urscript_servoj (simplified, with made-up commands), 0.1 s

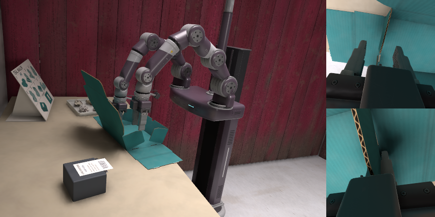R joints -7 39 26 87 0 26 5, 475 -138 24, 1 0 -100, 4 -100 0, 6. L joints -4 36 6 97 1 38 7, 498 154 129, 4 -1 -100, 5 -100 1, 53. Torso joints 672. Base. Camera 973 1092 551, -51 -81 -30, -86 50 11
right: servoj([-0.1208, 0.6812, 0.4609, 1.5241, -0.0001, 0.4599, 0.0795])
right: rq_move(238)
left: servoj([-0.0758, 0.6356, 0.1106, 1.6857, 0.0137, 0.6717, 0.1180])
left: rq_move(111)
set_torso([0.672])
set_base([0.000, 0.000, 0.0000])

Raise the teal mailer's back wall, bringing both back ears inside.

right: servoj([-0.1193, 0.6956, 0.4574, 1.5118, 0.0087, 0.4708, 0.0702])
right: rq_move(243)
left: servoj([-0.0769, 0.6333, 0.1128, 1.6891, 0.0043, 0.6625, 0.1272])
left: rq_move(133)
set_base([0.000, 0.000, 0.0002])
